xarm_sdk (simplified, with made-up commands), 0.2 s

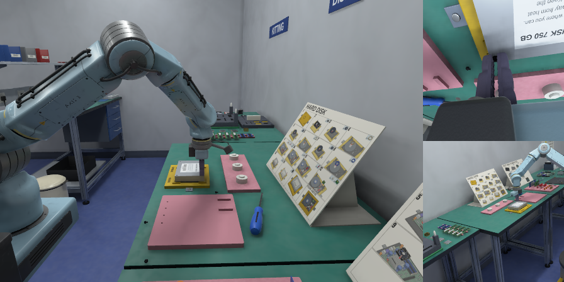R 289 -489 872, 0 0 -100, 100 2 0, 5. Base. Camera -508 -496 1219, 96 -3 -29, -3 -100 0
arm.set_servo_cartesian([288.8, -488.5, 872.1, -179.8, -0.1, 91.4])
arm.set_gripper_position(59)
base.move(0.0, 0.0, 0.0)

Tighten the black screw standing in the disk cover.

arm.set_servo_cartesian([288.4, -487.6, 870.1, -179.8, -0.1, 72.4])
arm.set_gripper_position(0)
